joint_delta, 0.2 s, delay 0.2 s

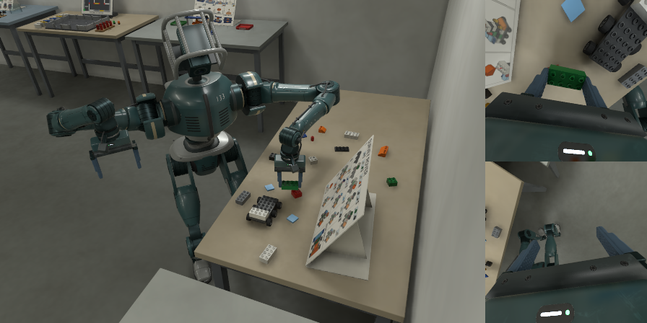R joints 140 69 -109 104 -66 112 -143, 370 -361 305, 0 0 -100, 0 -100 0, 110. L joints 99 52 -103 113 93 -82 32, 418 214 79, 0 0 -100, -47 -88 0, 63. Torso joints 305. Base. Camera 1444 -289 996, -78 25 -58, 35 93 -7

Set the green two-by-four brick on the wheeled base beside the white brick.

R500500500500500500500500 L490318524388523499439490
